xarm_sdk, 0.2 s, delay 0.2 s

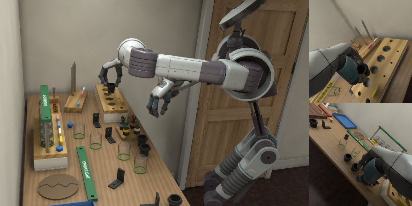R 438 164 1031, -1 0 -100, 71 70 0, 22, tips 21 37 153, 33 79 154, 9 79 154. L 751 -95 1054, -1 0 -100, -99 13 1, 42, tips 22 -26 153, 34 -89 154, 9 -88 154. Base. Camera 326 1684 1732, 8 -92 -39, -99 -13 9
right.set_servo_cartesian([438.2, 164.3, 1030.5, -179.8, -0.3, 134.4])
right.set_gripper_position(157)
right.move_thumb(21.4, 36.6, 152.8)
right.move_index(33.5, 79.0, 154.1)
right.move_middle(8.6, 78.9, 154.2)
left.set_servo_cartesian([750.8, -95.2, 1053.6, 179.4, 0.0, -97.4])
left.set_gripper_position(299)
left.move_thumb(21.5, -26.4, 153.0)
left.move_index(33.7, -88.8, 154.4)
left.move_middle(8.7, -88.3, 154.5)
base.move(0.0, 0.0, 0.0)

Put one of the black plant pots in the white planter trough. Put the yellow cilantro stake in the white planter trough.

right.set_servo_cartesian([438.0, 164.3, 1030.2, -179.8, -0.4, 134.4])
right.set_gripper_position(160)
right.move_index(33.5, 78.9, 154.1)
right.move_middle(8.6, 78.8, 154.2)
left.set_servo_cartesian([764.5, -128.7, 1012.5, 180.0, -0.2, -97.4])
left.set_gripper_position(193)
left.move_thumb(22.6, -36.3, 151.2)
left.move_index(33.2, -83.8, 153.6)
left.move_middle(8.7, -83.8, 153.2)
base.move(0.0, -0.2, 0.0)
